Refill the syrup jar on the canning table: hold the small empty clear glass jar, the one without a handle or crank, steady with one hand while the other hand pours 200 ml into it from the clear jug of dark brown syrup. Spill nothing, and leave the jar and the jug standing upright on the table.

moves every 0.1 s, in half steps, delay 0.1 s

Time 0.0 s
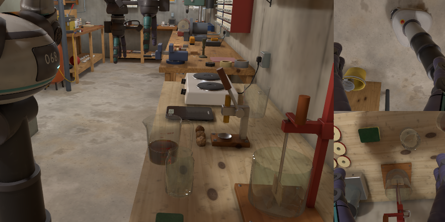C520 R488520418500600500505500600083t500450596i508549597m492549597e448475380 L463537473500600500495500400083t500550596i508451597m492451597e429465441

hold
R500504500 L500504500
R500518500e500518500 L500518500e500518500
R500534500e500536500 L500534500e498536499
R498546499e500544500 L500546500e500544500
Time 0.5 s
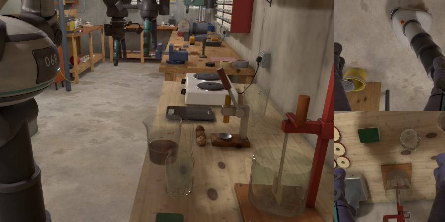C520 R488526418500600500505500600083t500450596i508549597m492549597e448478380 L463542473500600500495500400083t500550596i508451597m492451597e429468441

R498552499e501544498 L500552500e505544503
R500548500e501544498 L498548499e503542502
R500542500e500542500 L500542500e500542500
R500540500e499542502 L500540500e500542500
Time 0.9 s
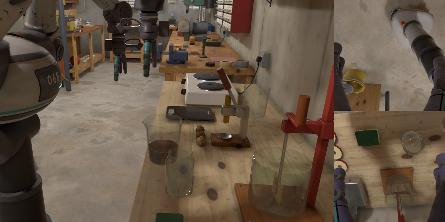C520 R488535418500600500505500600083t500450596i508549597m492549597e448488379 L463551473500600500495500400083t500550596i508451597m492451597e430478441

R500536500e499542502 L500536500e497542498
R500524500e497536501 L500524500e491536495
hold
hold
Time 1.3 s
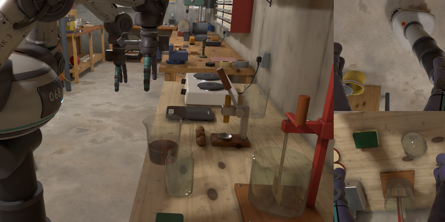C520 R488540418500600500505500600083t500450596i508549597m492549597e448495380 L463556473500600500495500400083t500550596i508451597m492451597e429485440

hold
hold
hold
R500510500501508505500 L508502502500504500500t500497500i500503500m500503500
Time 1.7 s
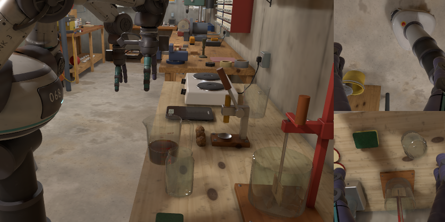C520 R488540418500600500505500600083t500450596i508549597m492549597e448495380 L463557473500600500495500400083t500550596i508451597m492451597e429485441

R500522500500518512500 L519504507500508500500t500495500i500505500m500505500
R501534498501528517500 L533508511500512500500t500495500i500505500m500505500
R501542498505536522500 L546510514500516500500t500496500i500504500m500504500
R503550499509542527500 L552512515498522499500t500496500i500504500m500504500
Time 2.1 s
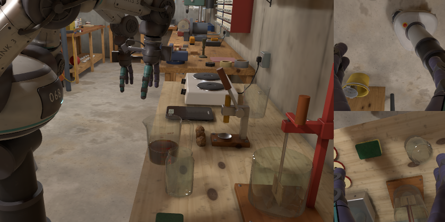C520 R488547418488599503524500597083t500450596i508549597m492549597e452498380 L470558475500600500487500401077t500544596i508456597m492456597e435485445

R503556499511546528500 L556514516497524501500t500496501i500503501m500503501
R503556499513548529500 L560514518499526502500t500480502i500515502m500515502
R504554498516548528500 L560514518500526500500t500500499i500501500m500501500
R504554498518548525500 L558516517498528499500t500492500i500507500m500507500
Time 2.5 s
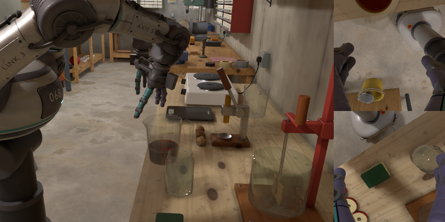C520 R489560418470593523560500580083t500450596i508549597m492549597e458505376 L484562480500600499466499406059t500535597i508464598m492464598e445488453

R503554499521548522500 L558516517498528499500t500509498i500494498m500494498
R504552500522550521500 L555516517500528500500t500506499
R504552500524548519500 L552518515500530500500
R503550502526548518500 L548518513498530499500
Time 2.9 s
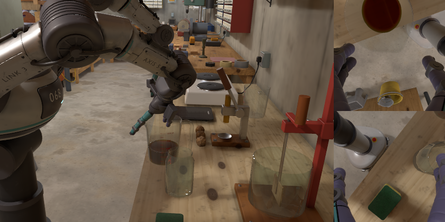C520 R489570419468583546582500557083t500450596i508549597m492549597e463511368 L495565483499600498448498414069t500540596i508461597m492461597e454494460

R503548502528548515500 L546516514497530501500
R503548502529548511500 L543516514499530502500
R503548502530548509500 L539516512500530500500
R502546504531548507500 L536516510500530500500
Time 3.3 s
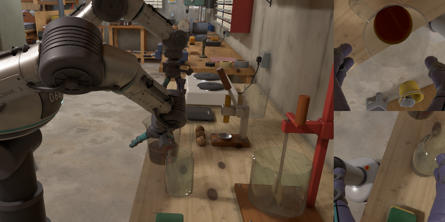C520 R490581420482568572597500524083t500450596i508549597m492549597e465520357 L504569486498600498430497428070t500541596i508460597m492460597e460501465

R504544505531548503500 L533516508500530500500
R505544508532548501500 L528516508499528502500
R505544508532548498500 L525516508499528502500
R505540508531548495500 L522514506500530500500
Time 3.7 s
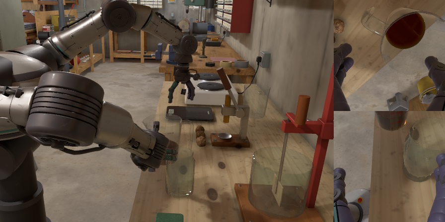C520 R492590422510548587599500488083t500450596i508549597m492549597e464539344 L511572488496600498417496445071t500541596i508460597m492460597e465509469

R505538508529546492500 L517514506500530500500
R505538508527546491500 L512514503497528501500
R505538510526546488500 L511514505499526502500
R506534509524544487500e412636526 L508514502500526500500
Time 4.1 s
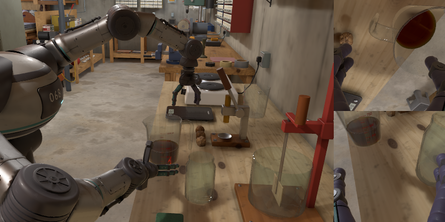C520 R494598424543528586590499456083t500450596i508549597m492549597e451571339 L514575489495600498407495464071t500541596i508460597m492460597e467514472

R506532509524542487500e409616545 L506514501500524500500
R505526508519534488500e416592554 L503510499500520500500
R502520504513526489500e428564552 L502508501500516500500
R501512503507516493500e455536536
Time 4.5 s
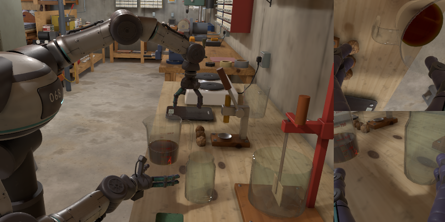C520 R495603425565512575575500434083t500450596i508549597m492549597e434591349 L515578489495600499402495479071t500541596i508460597m492460597e468516472

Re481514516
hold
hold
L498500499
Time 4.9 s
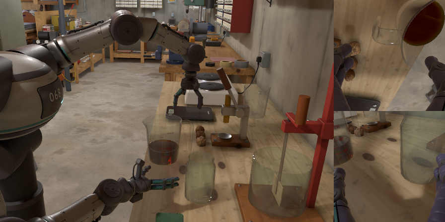C520 R495604425568511573573499432083t500450596i508549597m492549597e432592351 L515578489495600499402495480071t500541596i508460597m492460597e468516472

hold
R504500500500502500500 L500504500497500501500t500497500i500503500m500503500
R520504503502508501500 L501516503489500498500t500495500i500506500m500506500
R539510505500514500500 L500528504479500496500t500495500
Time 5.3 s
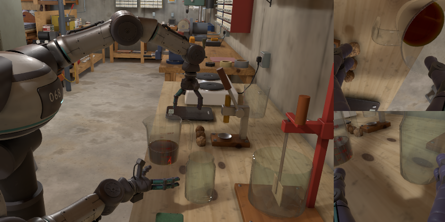C520 R497604425569510571572500430083t500450596i508549597m492549597e432593353 L515579489495600496402495480066t500539596i508462597m492462597e468517474

R556512508500524500500 L499536506471498494500i500506500m500506500
R564512511500532500500 L500538504471496494500t500498500i500506500m500506500
R557512511500534500500 L499540502477498495500i500506500m500506500
R545510511500530500500 L498540499486498496500t500498500i500506500m500506500
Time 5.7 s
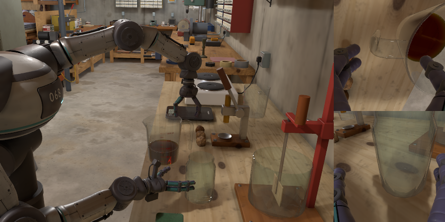C520 R510607427583510555556500417083t500450596i508549597m492549597e431595369 L515588490500597476402495480056t500536596i508469596m492469596e468524481

R539506512500522500500 L499538497494500499500t500497500i500505500m500505500
R538504514500514500500 L499534497t500496500i500505500m500505500
R537502516 L499526497t500495500i500505500m500505500
R532500517500502500500e542478512 L499518497t500495500i500500501m500500501
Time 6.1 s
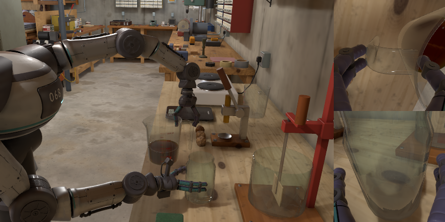C520 R519609430588511546546500411083t500450596i508549597m492549597e433594382 L515596489500596474402495480047t500531596i508473597m492474597e469529482

R524498515e544470497 Lt500496500
R520500510e538472495 L498502499t500496500
Re521490496 Lt500496500i500500499
Lt500495500m500500499
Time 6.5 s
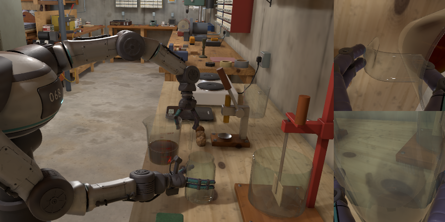C520 R522609432588511545546500411083t500450596i508549597m492549597e440589382 L515596489500596474402495480045t500528596i508472597m492472597e469530482

R500498500 Lt500489498i500509499m500509499
Lt500472490i500523495m500523494
Lt500462478i500534488m500534487
Lt500461475i500534486m500534486
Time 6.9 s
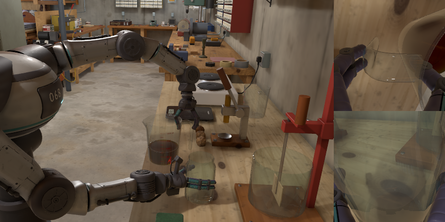C520 R522608432588511545546500411083t500450596i508549597m492549597e441589382 L515596489500596474402495480040t500525596i508474597m492474597e469530482

Lt500460474i500535485m500535485
Lm500536484
Li500536484
Rt500501500i500499500m500499500
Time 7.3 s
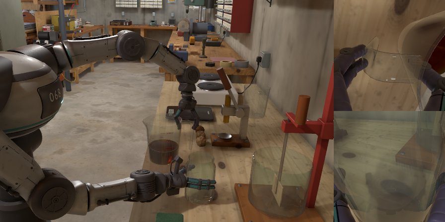C520 R522608432588511545546500411083t500450596i508549597m492549597e441589382 L515596489500597474402495479039t500524595i508474597m492474597e469530482

Rt500504500i500496500m500496500 L500496500499500502500
Rt500507500i500493500m500493500 L500492500499500506500
Rt500510500i500490500m500491500 L501478498499498506500
Rt500510501i500496501m500496501 L504460498499496502500
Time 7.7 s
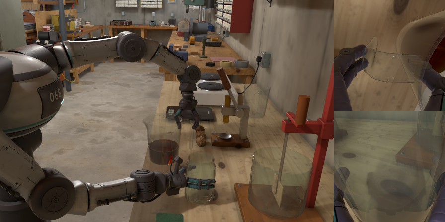C520 R523609432588511545546500411075t500457596i508543597m492543597e441589382 L516595489498596473403493479039t500524595i508474596m492474596e469530482

Rt500522502i500483503m500483503 L509446494501486498500
Rt500539496i500467500m500467500 L515436491500476496500
Rt500545490i500458496m500458496 L520436486505470489500
L521442480509472482500
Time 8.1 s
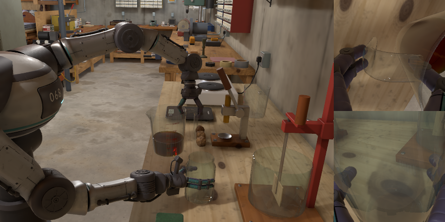C520 R522608432588511545546500411068t500463597i508543597m492542597e441589382 L520582487511597477408501462039t500524595i508474596m492474596e467520480

Rt500543488i500457494m500457494 L521450473511472478500
L524454468512474477500
Rm500456493 L525458466514474478500
L527460463514474478500
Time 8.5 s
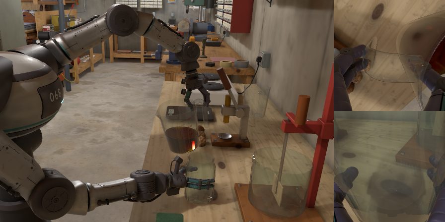C520 R522608432588511545546500411068t500463596i508542597m492542597e441589382 L525574481530595489417519447039t500524595i508474596m492474596e464509472

L528464458515474479500
L529468457517474480500
L528472454517474480500
L527476456519474481500
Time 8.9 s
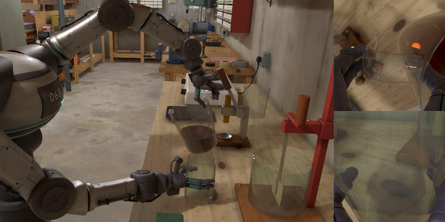C520 R522608432588511545546500411068t500463596i508542597m492542597e441589382 L532567472545589508434540436039t500524595i508474596m492474596e464506457

L523480458520474482500
L522482460519476484500
L517484464518480485500
L513488468514484488500e499530452
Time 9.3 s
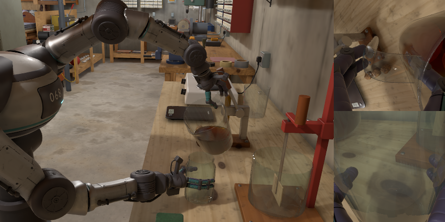C520 R522608432588511545546500411068t500463596i508542597m492542597e441589382 L538564463553579531453558433039t500525595i508474596m492475596e464512440

L508492475512490491500e498518476
L506492483511496493500e501506491
L505492489
hold
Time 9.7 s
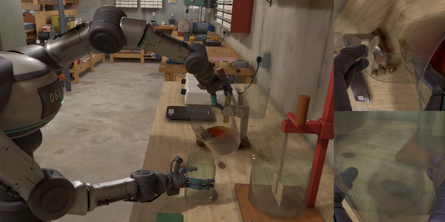C520 R522608432588511545546500411068t500463596i508542597m492542597e440589382 L540563460556574538458564436039t500525595i508475596m492475596e463515436

L498496499500500500500
Li500535485m500534485
hold
hold
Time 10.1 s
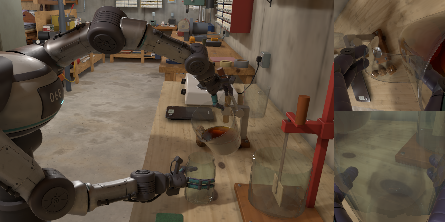C520 R522608432588511545546500411068t500463596i508542597m492542597e441589382 L540563460556574538458564436039t500525595i508475597m492475597e463515436

hold
R497498501 L496494500
Rm500457494
hold
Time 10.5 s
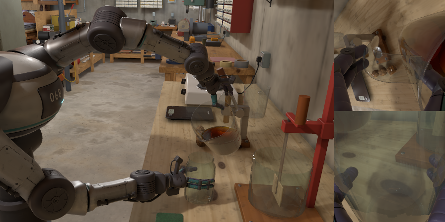C520 R522608432588511545546500411068t500463596i508542597m492542597e440589382 L540563460556574538458564436039t500525595i508475597m492475597e463515436

R498498499 L498496499
hold
L497498498500498500500e501496505
L493504496499496497500e500494504
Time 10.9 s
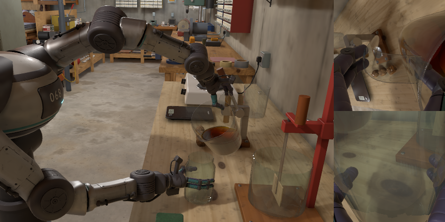C520 R522608432588511545546500411068t500463596i508542597m492542597e440589382 L540563460555574538458565436039t500525595i508475597m492475597e463515436

R500498500 L491508492501496494500e498494499
L489510491506496494500e498496496
L492510490508498495500e499498497
L492506490509500494500e500496500
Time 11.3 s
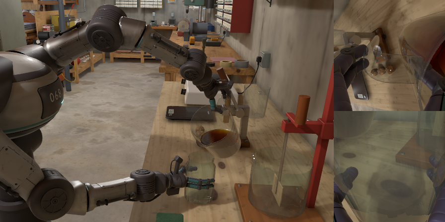C520 R522608432588511546546500411068t500463596i508542597m492542597e440589382 L538566458557570542463568437039t500525595i508475597m492475597e463514436

L490500489511500493500e497494498
L488496488511500493500e495492497
L489496484514500492500e495492497
L486492480516502489500e493490496
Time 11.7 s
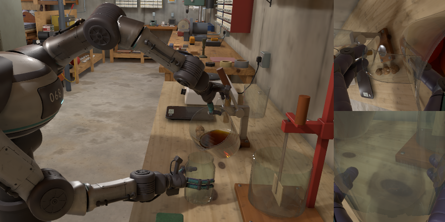C520 R522608432588511545546500411068t500463596i508543597m492542597e440589382 L537566456562561549468577445039t500523595i508473597m492474597e462512436

L483490478519502488500t500462476i500537483m500536484e493492493
L484490476519500488500e494496491
L484490476519500488500e495498492
L482492475521500489500e497500493
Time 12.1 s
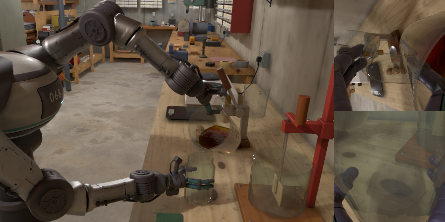C520 R522608432588511545546500411068t500464596i508543597m492542597e440590382 L534563452567548557475586456039t500523595i508473597m492473597e460511435

L483494478518500490500e499502495
L488498486511500493500e501502498
Le503502502
L496504495503500499500
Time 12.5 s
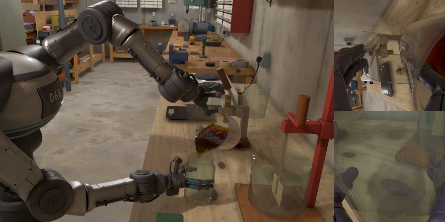C520 R522608432588511545546500411068t500464596i508543597m492542597e440590382 L533561449569541560480590462039t500523595i508473597m492473597e460510435

L496504495e505504503
L493504496503500499500e506502506
L493504496e505502503
L493504496503500499500t500464478i500538482m500538483e506504501
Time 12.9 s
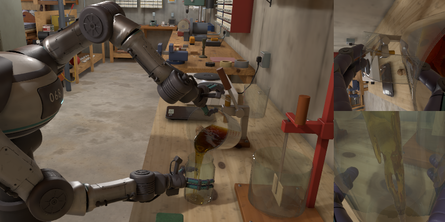C520 R522608432588511545546500411068t500464596i508543597m492543597e440590382 L532561449570539560481591463039t500523595i508473597m492473597e460510436

L496504495504500500500e505504503
L495504497e505504503
L493504496502500501500e504502505
L493504496503500499500e505504503
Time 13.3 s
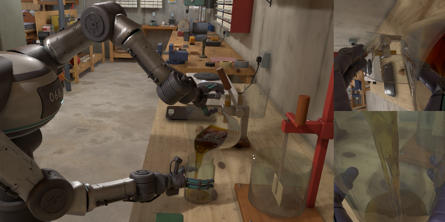C520 R522608432588511545546500411068t500464596i508543597m492542597e440590382 L532561448570537560481592465039t500523595i508473597m492473597e461510437

L496504495e505506503
L494504494503500499500e506506501
L493504496504500500500e505504503
Le505504503
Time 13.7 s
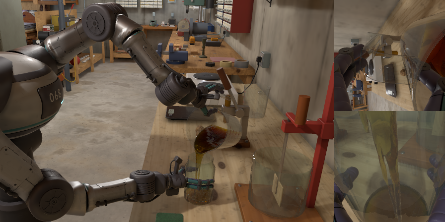C520 R522608432588511545546500411068t500464596i508543597m492542597e440590382 L532560448571535561483593467039t500523595i508473597m492473597e462510438

L495506497503500499500
L493504496e505504503
L494504494503498499500e507506507
Le507508507
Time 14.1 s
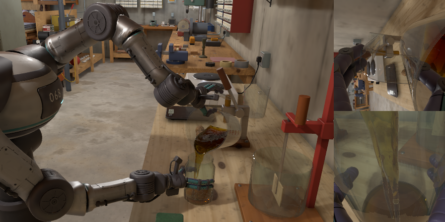C520 R522608432588511545546500411068t500464596i508543597m492543597e440589382 L531560447571533562484594468039t500523595i508473597m492473597e462511440

L495506497503500502500
L493506496504500500500e505506503
L494504494e507506504
L493506496503500499500e506506501
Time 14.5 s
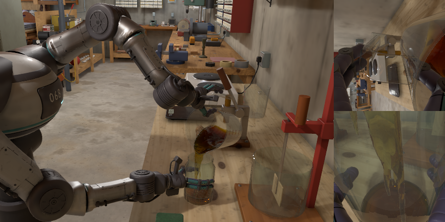C520 R522608432588511545546500411068t500464596i508543597m492543597e440590382 L531560446572531562485594470039t500523595i508473597m492473597e463511441

Rm500458494 L493506496504500500500e506508501
L494504494504498500500e506508501
L494504494503500499500e506508501
hold
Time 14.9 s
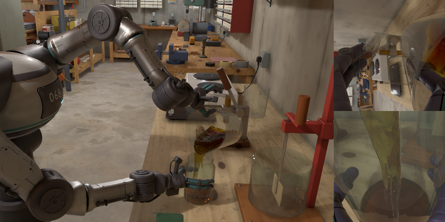C520 R522608432588511545546500411068t500464596i508543597m492543597e440590382 L530560445572528563487595473039t500522594i508472597m492473597e464512442

hold
hold
hold
L496506500501498503500
